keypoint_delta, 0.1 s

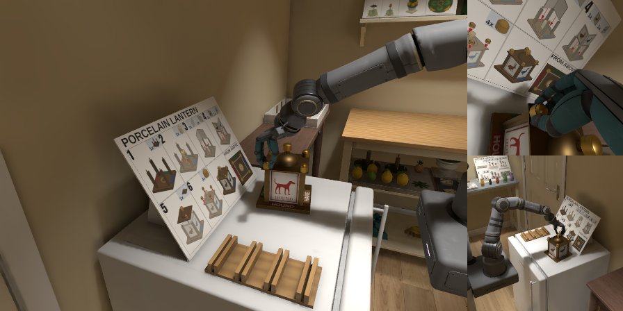R 79 329 700, 0 100 0, -62 0 79, 12, tips 11 27 103, 20 51 105, 3 52 105. Base. Camera 459, -1 40 92, 100 3 0

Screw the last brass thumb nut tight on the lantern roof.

R500498499489501510509501495t507520492i497487494m501493497 B500500500
